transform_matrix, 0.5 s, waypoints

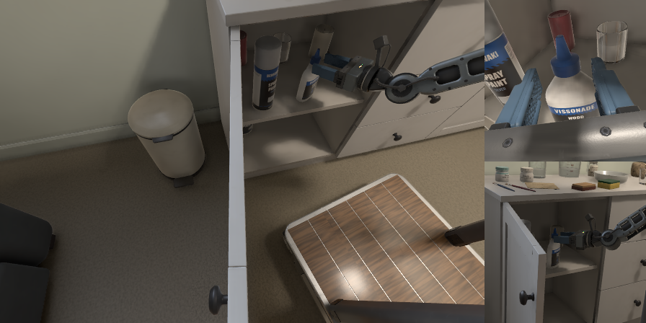R 673 39 141, 92 36 -16, 37 -93 0, 56. Camera 241 504 554, 47 -22 -85, -43 -90 -1
matrix: 0.147 0.367 0.919 0.673 0.054 -0.930 0.363 0.039 0.988 -0.004 -0.156 0.141; gripper: 0.056

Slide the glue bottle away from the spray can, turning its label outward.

matrix: 0.138 0.366 0.920 0.714 0.050 -0.931 0.362 0.055 0.989 -0.004 -0.147 0.143; gripper: 0.050
